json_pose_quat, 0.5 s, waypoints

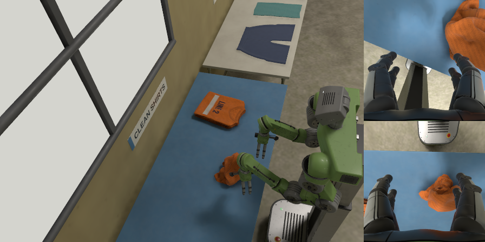R 354 -161 1018, 0 0 -100, 0 100 0, 126, tips 18 -74 147, 18 74 147, -18 74 147, -18 -74 147. L 416 116 1010, 0 0 -100, 38 -93 0, 119, tips 18 69 148, 18 -66 149, -18 -66 149, -18 66 149. Base. Camera 280 1030 2710, 30 -58 -76, -94 -31 -13
{"right": {"position": [0.354, -0.161, 1.018], "rotation": [0.001, 0.000, 1.000, 0.000], "gripper": 0.126, "thumb": [0.018, -0.074, 0.147], "index": [0.018, 0.074, 0.147], "middle": [-0.018, 0.074, 0.147], "ring": [-0.018, -0.074, 0.147]}, "left": {"position": [0.416, 0.116, 1.010], "rotation": [0.000, -0.982, -0.191, 0.000], "gripper": 0.119, "thumb": [0.018, 0.069, 0.148], "index": [0.018, -0.066, 0.149], "middle": [-0.018, -0.066, 0.149], "ring": [-0.018, 0.066, 0.149]}, "base": [0.000, 0.000, 0.000]}

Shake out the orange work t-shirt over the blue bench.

{"right": {"position": [0.354, -0.162, 1.018]}, "left": {"position": [0.465, 0.092, 1.002], "rotation": [-0.001, -0.933, -0.360, -0.003], "gripper": 0.103, "thumb": [0.018, 0.058, 0.148], "index": [0.018, -0.056, 0.148], "middle": [-0.018, -0.056, 0.148], "ring": [-0.018, 0.056, 0.148]}}
